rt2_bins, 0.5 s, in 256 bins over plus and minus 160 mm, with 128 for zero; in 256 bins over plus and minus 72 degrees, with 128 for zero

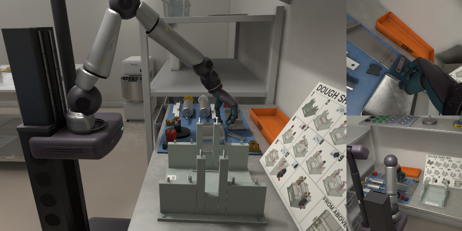R 562 150 58, -13 0 -99, 99 -1 -13, 16, tips 15 31 124, 21 62 126, 4 62 125, -12 63 122, -28 65 109. Base. Camera 450 -843 439, -9 94 -34, 100 8 -2

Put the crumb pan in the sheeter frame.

0 127 129 106 128 127 129 212 128 128 128 128 128 128 128 128 128 128 128 128 128 128 128 128 128 128
